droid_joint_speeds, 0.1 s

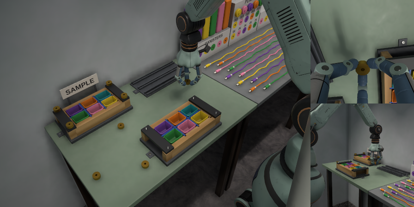R joints 8 26 106 2 38 -151, 457 -67 881, 1 0 -100, -78 62 -1, 18, tips 0 -16 145, 15 9 146, -15 9 145. Torso joints 251. Base. Camera -93 534 1496, 59 -46 -67, -65 -76 -5

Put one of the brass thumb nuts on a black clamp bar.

[-0.13, -0.43, 0.54, -0.04, -0.12, -0.66, 0.85, 0.000, 0.000, 0.000, 0.000, 0.000, 0.000, 0.000, 0.000, 0.000, 0.000, 0.000, 0.000, 0.00]
